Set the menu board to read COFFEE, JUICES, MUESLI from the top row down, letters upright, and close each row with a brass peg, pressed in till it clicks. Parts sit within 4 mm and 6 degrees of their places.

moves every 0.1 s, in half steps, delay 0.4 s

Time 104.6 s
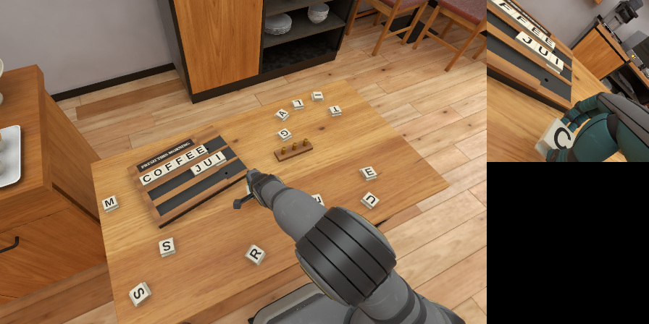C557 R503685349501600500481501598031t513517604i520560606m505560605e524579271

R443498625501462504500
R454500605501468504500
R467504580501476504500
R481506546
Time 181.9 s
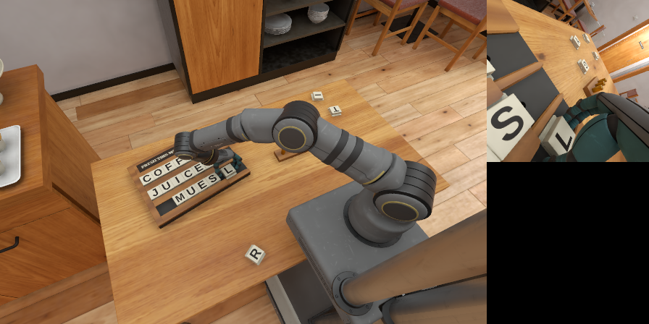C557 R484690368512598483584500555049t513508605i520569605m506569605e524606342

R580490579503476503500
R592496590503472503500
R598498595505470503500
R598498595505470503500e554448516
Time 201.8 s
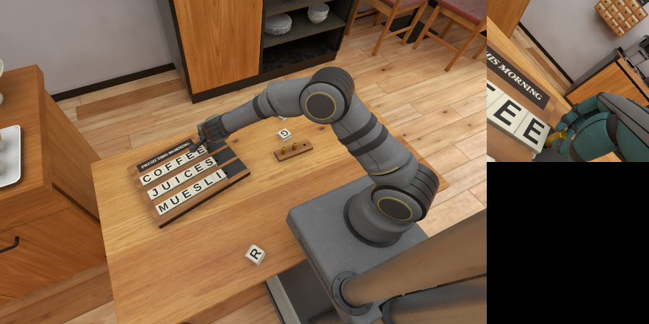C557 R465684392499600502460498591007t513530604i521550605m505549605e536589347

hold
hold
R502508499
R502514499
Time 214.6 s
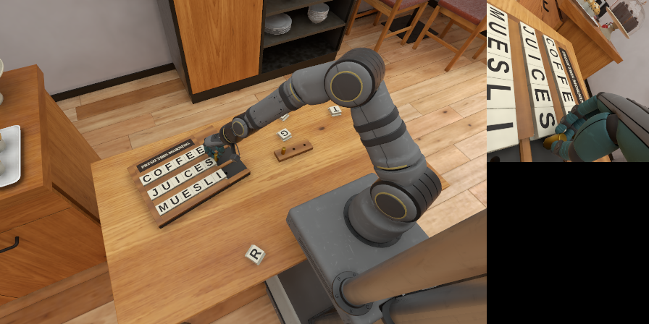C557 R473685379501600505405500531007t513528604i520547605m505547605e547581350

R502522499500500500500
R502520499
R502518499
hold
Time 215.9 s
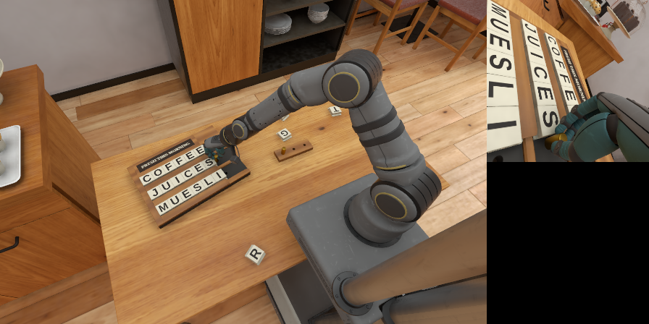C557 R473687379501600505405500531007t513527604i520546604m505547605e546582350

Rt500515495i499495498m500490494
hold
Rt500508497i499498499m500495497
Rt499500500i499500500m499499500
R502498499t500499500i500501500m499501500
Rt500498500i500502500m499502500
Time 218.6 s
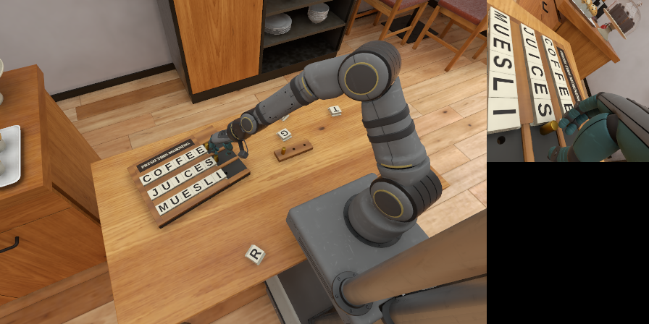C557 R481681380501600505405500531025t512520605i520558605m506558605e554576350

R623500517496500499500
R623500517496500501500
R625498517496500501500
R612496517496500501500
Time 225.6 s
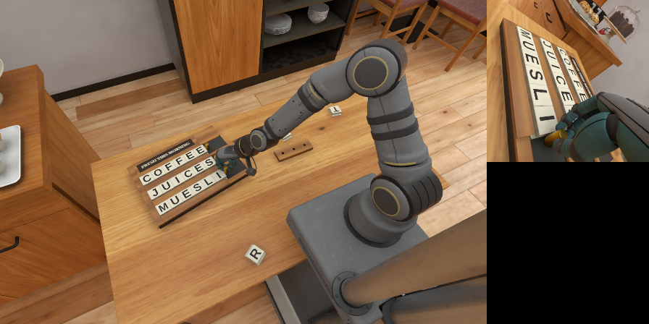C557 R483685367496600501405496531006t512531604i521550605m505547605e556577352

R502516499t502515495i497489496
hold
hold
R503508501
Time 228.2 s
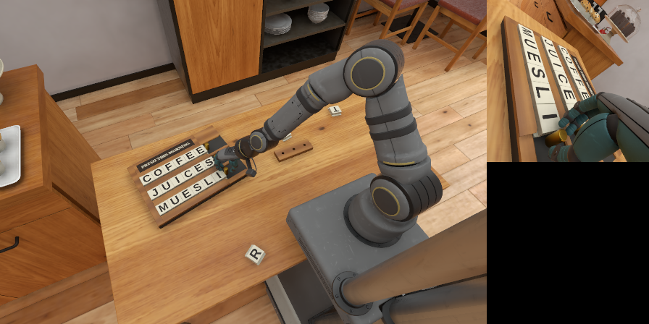C557 R483687367496600501405496531025t513521605i520558606m505558605e556578353

R503498501t500498500i500502500m500501500
R503488501t500492500i500507500m500507500
R503474501t500487500i500512500m500512500
R503450501
R506430500
R517412501
R530402501
R542404501
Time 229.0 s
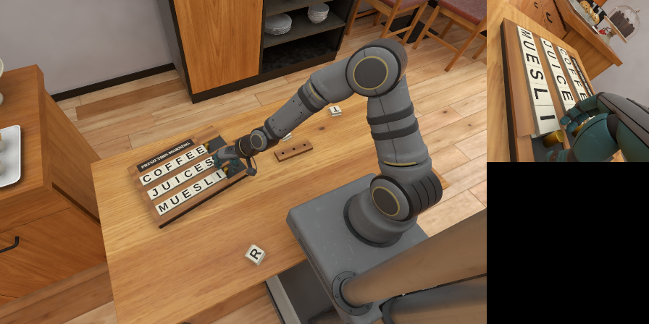C557 R483685367496600500405496531041t513513605i520566606m505566606e556577352

R551414503
R549434503
R543454503
R528474502
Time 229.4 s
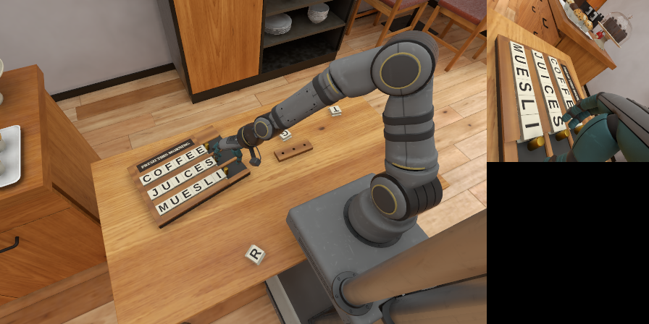C557 R485671367496600501405496531050t513508605i520570606m505570605e563569345

R515488501
hold
hold
hold
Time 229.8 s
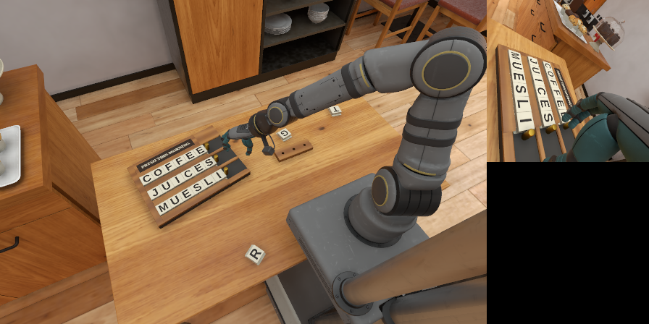C557 R493660367496600501405496531050t513508605i520570606m505570605e574564337

hold
hold
hold
hold
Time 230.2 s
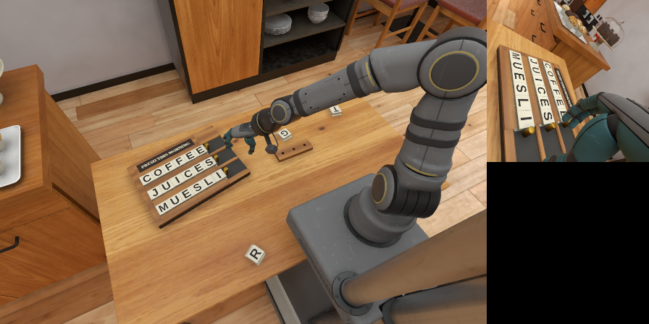C557 R494660367496600501405496531050t513508605i520570606m505570605e576563336

hold
hold
hold
hold
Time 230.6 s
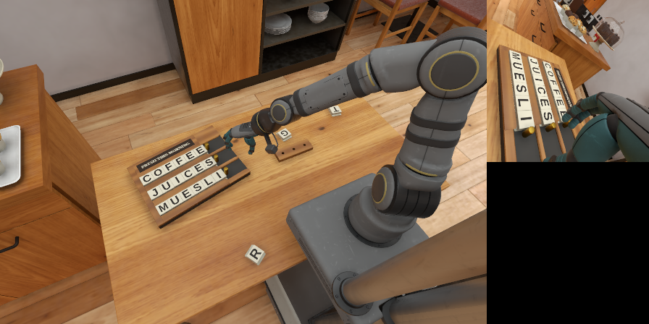C557 R494660367496600501405496531050t513508605i520570606m505570605e576563336

hold
hold
hold
hold
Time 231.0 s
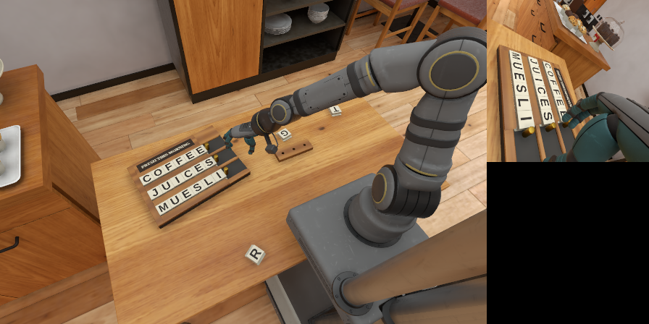C557 R494659367496600501405496531050t513508605i520570606m505570605e576563336

done
